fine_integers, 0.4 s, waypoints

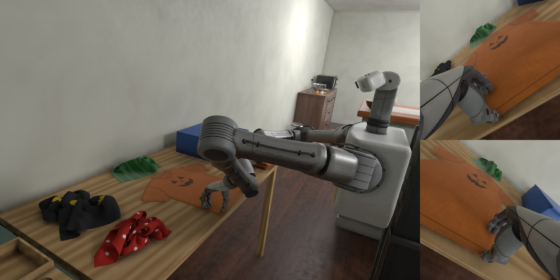R 570 -144 800, 0 0 -100, 100 1 0, 48, tips 13 19 134, 24 83 135, 6 83 135, -11 84 131. L 556 141 799, 0 0 -100, -100 -1 0, 49, tips 13 -18 134, 25 -83 135, 6 -83 135, -11 -84 131. Base. Camera 85 1065 1426, 47 -83 -31, -86 -51 7
57027,-14441,80007,22107,22304,68,4829,1335,1862,13386,2445,8299,13513,640,8323,13516,-1121,8393,13138,55614,14101,79883,22318,-22085,-2,4851,1330,-1821,13361,2518,-8265,13511,643,-8318,13510,-1127,-8404,13130,0,0,0

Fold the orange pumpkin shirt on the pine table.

57024,-14429,79922,22112,22303,67,4813,1310,1811,13384,2460,8365,13521,641,8361,13489,-1126,8408,13135,55604,14111,79653,22316,-22085,-2,4884,1345,-1810,13361,2521,-8266,13508,645,-8324,13498,-1128,-8355,13127,-8,8,1
